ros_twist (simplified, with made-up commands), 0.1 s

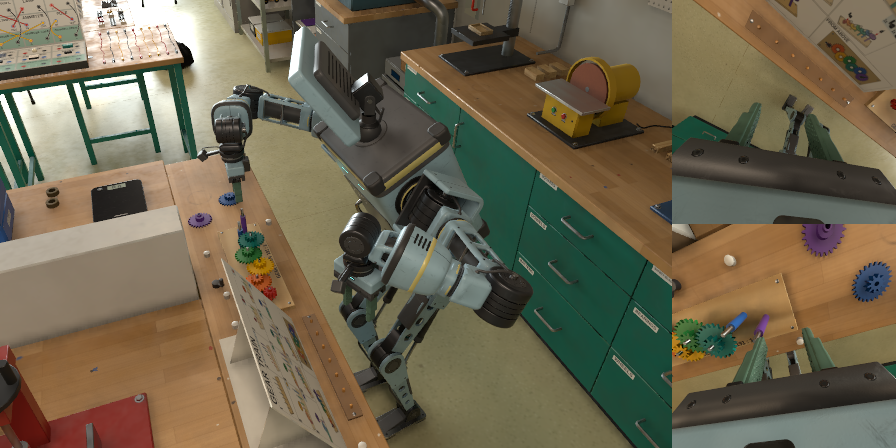R 429 -229 152, 1 1 -100, -18 -98 -1, 48. L 345 383 196, 0 0 -100, 31 -95 0, 60. Base. Camera 777 1168 1131, -34 -71 -62, -90 44 -1

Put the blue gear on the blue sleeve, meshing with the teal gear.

right_twist: {linear: {x: -0.018, y: -0.223, z: -0.061}, angular: {x: -0.05, y: 0.00, z: -0.16}}
right_gripper: {position: 0.048}
left_twist: {linear: {x: 0.000, y: 0.000, z: 0.000}, angular: {x: 0.00, y: 0.00, z: 0.00}}
left_gripper: {position: 0.060}
cmd_vel: {linear: {x: 0.000, y: 0.000}, angular: {z: 0.00}}
